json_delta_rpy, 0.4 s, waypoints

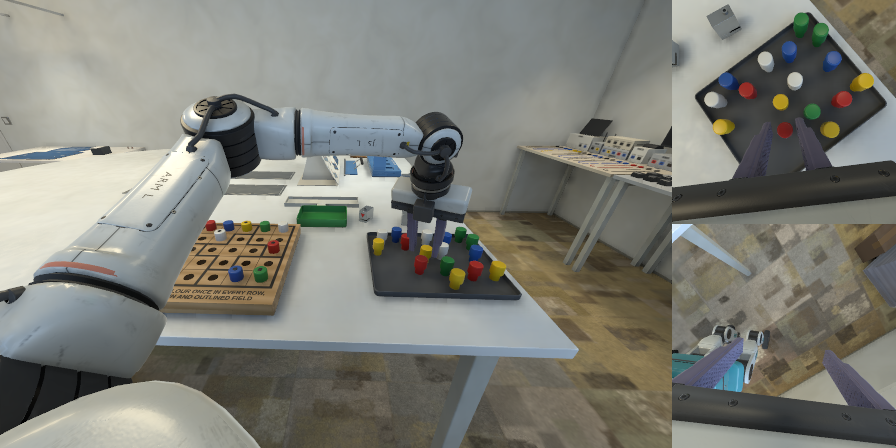R 327 -339 275, 0 0 -100, 0 -100 0, 128. L 604 252 74, 34 8 -94, 23 -97 0, 38. Base. Head 45 28. Camera 135 64 376, 63 62 -46, 70 -71 0

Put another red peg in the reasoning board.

{"right": {"position": {"x": 0.1, "y": 0.1, "z": 0.0}}, "left": {"position": {"x": 0.0, "y": -0.1, "z": -30.3}}}
